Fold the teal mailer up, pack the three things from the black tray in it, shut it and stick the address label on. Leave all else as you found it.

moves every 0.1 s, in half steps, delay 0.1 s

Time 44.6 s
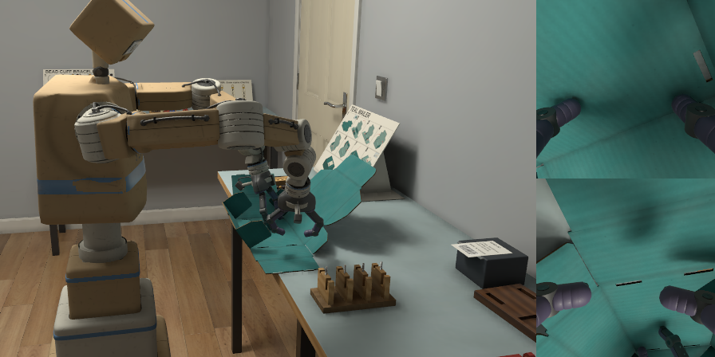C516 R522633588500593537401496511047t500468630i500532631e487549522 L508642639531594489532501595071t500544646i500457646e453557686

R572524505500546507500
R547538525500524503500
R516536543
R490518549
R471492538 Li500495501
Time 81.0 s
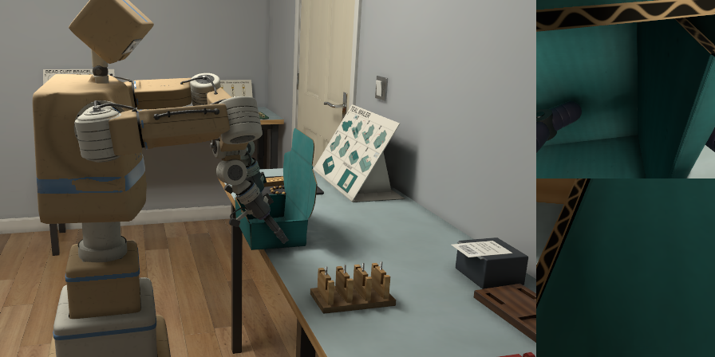C516 R513641601559581507477509597022t500479630i500517629e485553556 L501642650532594515478491597066t500541641i500458642e454553679

R498504497t500515493i500476484
R494502499t500514494i500484491
R496502498
R498504497500500503500t500515493i500482490 Li500486503
R498504497t500516492i500481488
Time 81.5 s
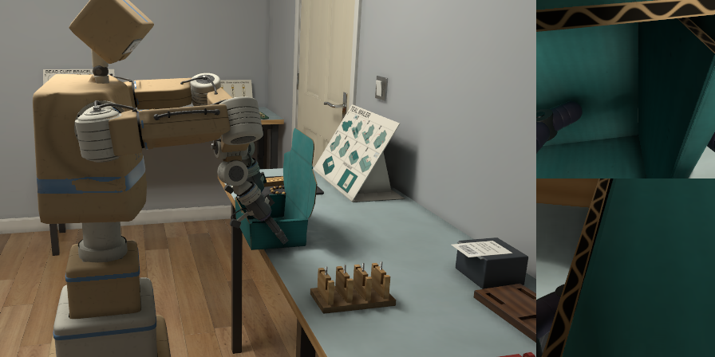C516 R514642600558581506477509597005t500485628i500507625e485553555 L501642650532594515478491597066t500541641i500459641e454553679

hold
hold
L497482500
Ri500479486 L499450498e496458488
L500426497i500497500e492436486
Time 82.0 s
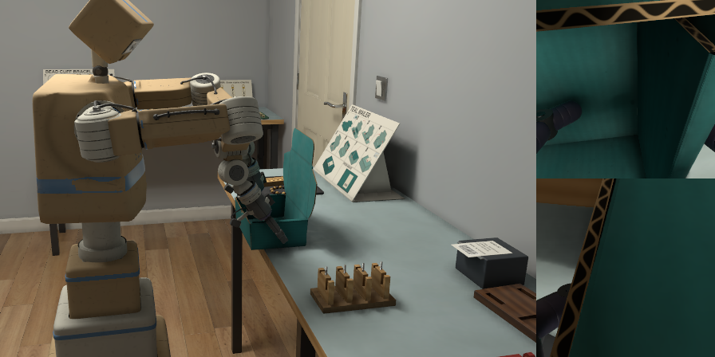C516 R513642600558582506477509597005t500486629i500508626e486553555 L501641650531594515478491597071t500541641i500453644e453552679

L496420498i500510498e487424485
L497422500i500512498e484428487
R500506500 L497428507500502500500t500498498i500512495e479430498
R516506506 L488458545499512498500t500497500i500508500e475450552
R535506515 L476490588497524495500t500491498i500514499e470478610
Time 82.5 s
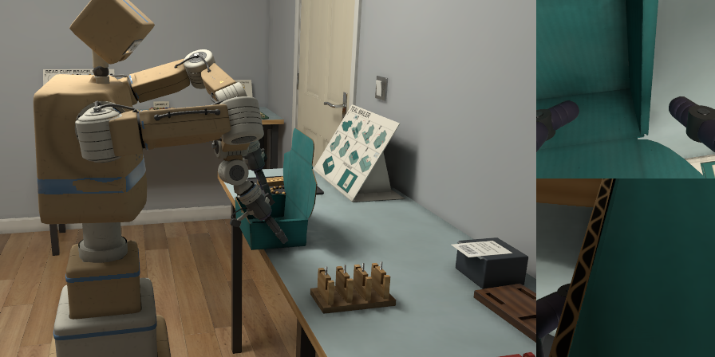C516 R513642600557582506477509597005t500486629i500508626e486553555 L501622650532593517479490597066t500541641i500458642e450534677

R544506520 L472510613494530495500t500498496i500504494e459500642
R543506523 L470512617494532495500t500499495e444508643
R544504520 L469512612494530495500t500501495i500498493e431514635
R543504519 L470510610494530495500t500496494i500501494e418522627
R546504519 L471510611495532493500t500494495i500504496e406536620
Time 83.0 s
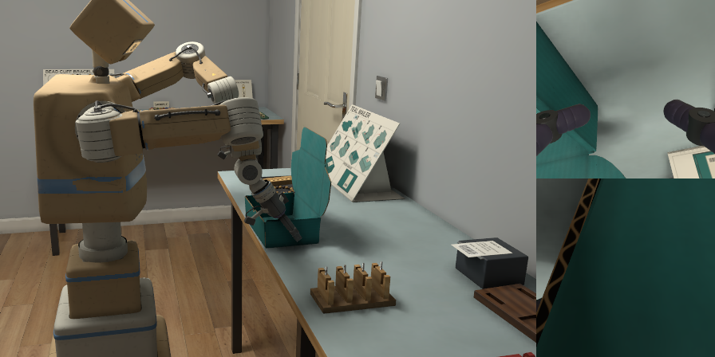C516 R524642605557582506477509597005t500486629i500507626e485554556 L495623676539592504503494600054t500536636i500466635e437532709

R544504520 L471512611495532493500t500493496i500505497e400550608
R546504519 L472512613495530493500t500502505i500504499e399552589
R544504518 L472510613495530493500t500509508i500505499e399552572
R543504516 L472510608495532493500i500505500e415548550
R542506517503500498500 L472510613495532493500i500505500e429538535
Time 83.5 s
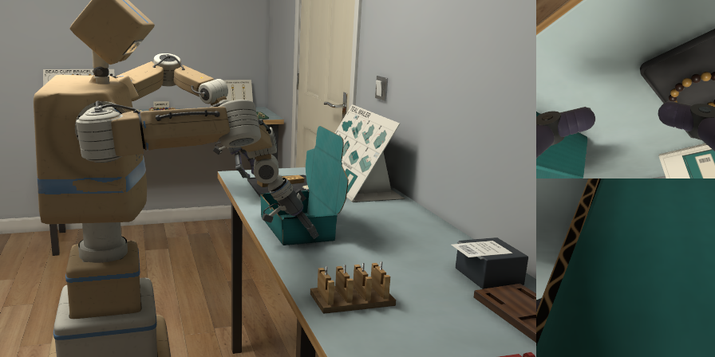C516 R535642610557582506477509597005t500486629i500507626e484556561 L488626705543590488530498595046t500534636i500471631e412543735

R527512510511500495500 L472510613495532493500i500505500e447532523
R510516500520502493500t500514493i500482489 L474510605495530493500t500496499i500503499
R501518494517502496500t500513493i500485493 L483506566499518496500t500486491i500509496
R501520494t500509496i500489496 L496500522500508497500t500491491i500502500
Rt500503499i500496499 Lt500488493
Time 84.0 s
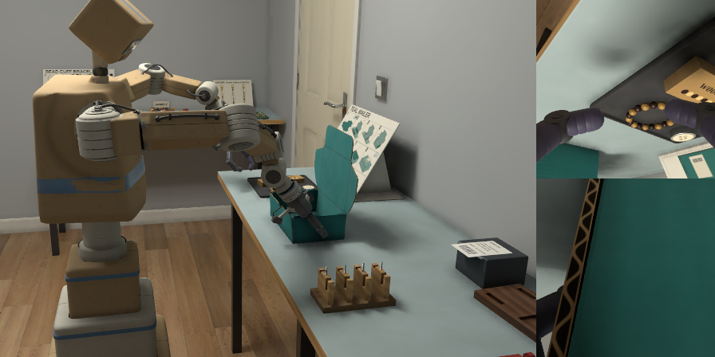C516 R541642613560579513478501598005t500486628i500508626e485558559 L481629731543586473552500585040t500534637i500478630e399551741

R500520497501500502500t500498500i500499500 Lt500493498
Rt500497500i500501499 Lt500491498i500507498
R498510497t500499500i500500499 Lt500497500i500499500
R498510497t500498500i500502499 Lt500499499i500505498
Rt500498500i500502500 Lt500501501i500496501
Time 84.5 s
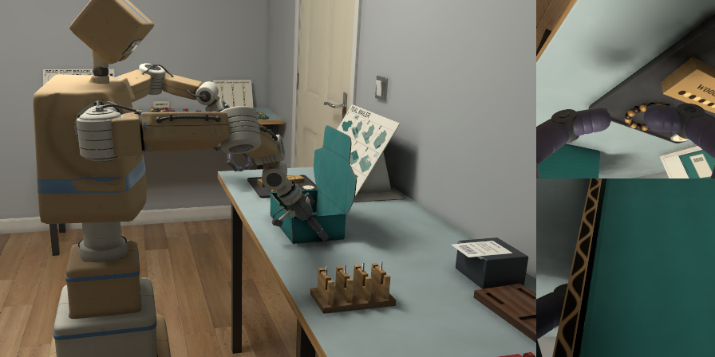C516 R541644613559579513478501598008t500484628i500509626e485559559 L482630731543586473553500585021t500520629i500483629e399551741

Ri500502500 Li500497501
R500510497t500500501
Rt500500501i500503502
R499504498t500498501i500507503
R499480498t500497501i500508504 L499496498
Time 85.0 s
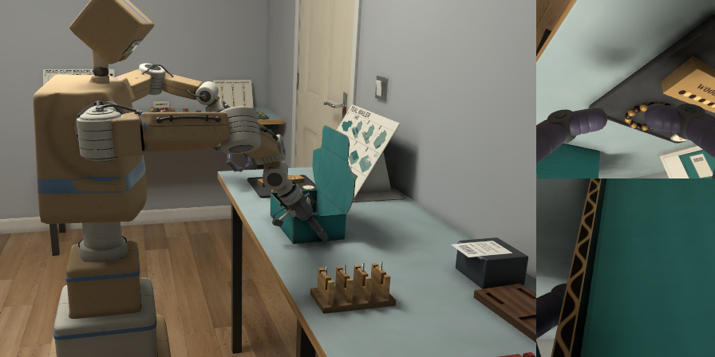C516 R541644613559580512478501598012t500483629i500511626e485559559 L482629731543586473553500585026t500521630i500479630e399551741

R499452498503500498500t500496501i500508503
R499432498501500504500
R498426497498500511500t500497501i500505501
R498428497496498515500t500498500
R491428491496494518500t500497500i500503500e491448501
